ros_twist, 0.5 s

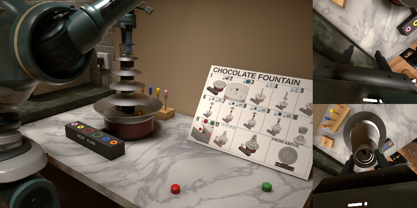R 448 -37 333, 0 0 -100, -52 -85 0, 58. L 409 280 212, 4 -8 -100, -86 -50 1, 64. Base. Camera -318 -813 487, 73 60 -32, 64 -77 1

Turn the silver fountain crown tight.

right_twist: {linear: {x: 0.000, y: 0.000, z: 0.000}, angular: {x: -0.01, y: 0.00, z: -1.89}}
right_gripper: {position: 0.056}
left_twist: {linear: {x: 0.000, y: 0.000, z: 0.000}, angular: {x: 0.00, y: 0.00, z: 0.00}}
left_gripper: {position: 0.064}
cmd_vel: {linear: {x: 0.000, y: 0.000}, angular: {z: 0.000}}
